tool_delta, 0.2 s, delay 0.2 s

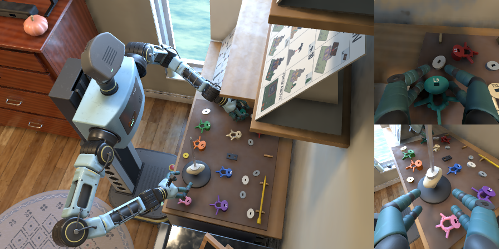R -133 1379 507, 53 64 55, 72 0 -69, 58, tips 19 -37 131, 19 37 131, -19 37 131, -19 -37 131. L 169 1450 890, 74 66 -12, -16 1 -99, 26, tips 19 22 129, 19 -20 129, -19 -30 131, -19 30 131. Base. Camera 2257, -7 87 50, 100 8 0

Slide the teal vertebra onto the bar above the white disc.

R500500500500500500501t500500500i500500500m500500500 L500500500500500500511t500504502i500493502m500504500r500495500 B500500500
